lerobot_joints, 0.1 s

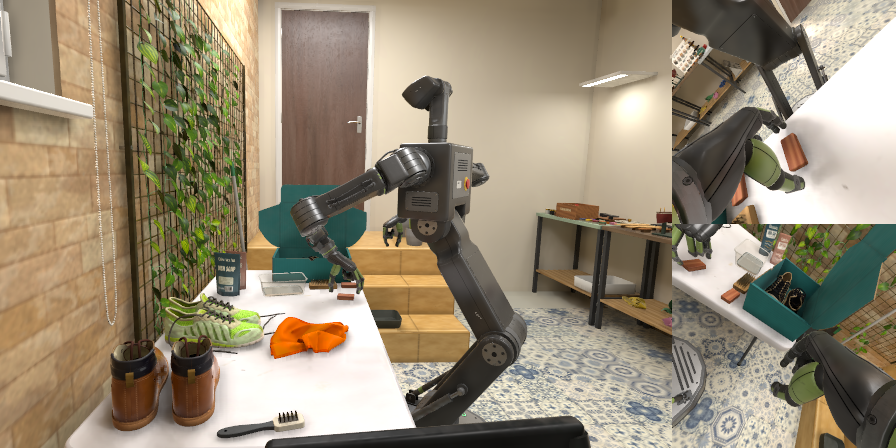R joints 109 99 -141 131 70 -31 1, 301 -294 136, -5 8 -100, 82 58 0, 14, tips 15 26 124, 15 68 125, 6 43 74, -10 40 66, -22 39 60. L joints 56 40 -91 99 98 -77 -102, 288 135 36, 0 -1 -100, 91 42 0, 81, tips 15 2 124, 23 -95 125, 6 -95 125, -10 -40 66, -21 -40 59. Torso joints 452. Base. Camera -436 1381 467, 52 -84 -13, -85 -53 2
{"right_j1.pos": 109.0, "right_j2.pos": 98.8, "right_j3.pos": -140.8, "right_j4.pos": 131.2, "right_j5.pos": 70.4, "right_j6.pos": -31.2, "right_j7.pos": 1.4, "right_grip.pos": 15, "right_thumb_x.pos": 14.9, "right_thumb_y.pos": 26.2, "right_thumb_z.pos": 124.4, "right_index_x.pos": 15.2, "right_index_y.pos": 67.9, "right_index_z.pos": 125.5, "right_middle_x.pos": 6.4, "right_middle_y.pos": 43.1, "right_middle_z.pos": 74.3, "right_ring_x.pos": -9.8, "right_ring_y.pos": 40.0, "right_ring_z.pos": 66.0, "right_little_x.pos": -21.6, "right_little_y.pos": 38.8, "right_little_z.pos": 59.7, "left_j1.pos": 56.3, "left_j2.pos": 40.2, "left_j3.pos": -91.1, "left_j4.pos": 99.3, "left_j5.pos": 98.2, "left_j6.pos": -76.6, "left_j7.pos": -101.9, "left_grip.pos": 85, "left_thumb_x.pos": 15.4, "left_thumb_y.pos": 1.7, "left_thumb_z.pos": 124.3, "left_index_x.pos": 23.3, "left_index_y.pos": -94.6, "left_index_z.pos": 125.1, "left_middle_x.pos": 6.2, "left_middle_y.pos": -95.0, "left_middle_z.pos": 125.2, "left_ring_x.pos": -9.8, "left_ring_y.pos": -40.4, "left_ring_z.pos": 65.7, "left_little_x.pos": -21.0, "left_little_y.pos": -39.5, "left_little_z.pos": 59.2, "t1.pos": 452.2, "forward.pos": 0.0, "left.pos": 0.0, "turn_left.pos": 0.0}

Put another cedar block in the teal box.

{"right_j1.pos": 109.0, "right_j2.pos": 98.8, "right_j3.pos": -140.8, "right_j4.pos": 131.2, "right_j5.pos": 70.4, "right_j6.pos": -31.2, "right_j7.pos": 1.4, "right_grip.pos": 15, "right_thumb_x.pos": 15.0, "right_thumb_y.pos": 25.8, "right_thumb_z.pos": 124.3, "right_index_x.pos": 15.1, "right_index_y.pos": 67.5, "right_index_z.pos": 125.4, "right_middle_x.pos": 6.3, "right_middle_y.pos": 43.2, "right_middle_z.pos": 74.5, "right_ring_x.pos": -9.8, "right_ring_y.pos": 39.9, "right_ring_z.pos": 66.0, "right_little_x.pos": -21.1, "right_little_y.pos": 38.9, "right_little_z.pos": 59.2, "left_j1.pos": 54.6, "left_j2.pos": 39.1, "left_j3.pos": -91.4, "left_j4.pos": 96.7, "left_j5.pos": 97.1, "left_j6.pos": -75.5, "left_j7.pos": -103.7, "left_grip.pos": 85, "left_thumb_x.pos": 15.5, "left_thumb_y.pos": 1.6, "left_thumb_z.pos": 124.3, "left_index_x.pos": 23.2, "left_index_y.pos": -94.4, "left_index_z.pos": 125.1, "left_middle_x.pos": 6.2, "left_middle_y.pos": -95.2, "left_middle_z.pos": 125.2, "left_ring_x.pos": -9.9, "left_ring_y.pos": -40.5, "left_ring_z.pos": 65.5, "left_little_x.pos": -20.7, "left_little_y.pos": -39.5, "left_little_z.pos": 59.2, "t1.pos": 452.2, "forward.pos": 0.1, "left.pos": 0.0, "turn_left.pos": 0.0}
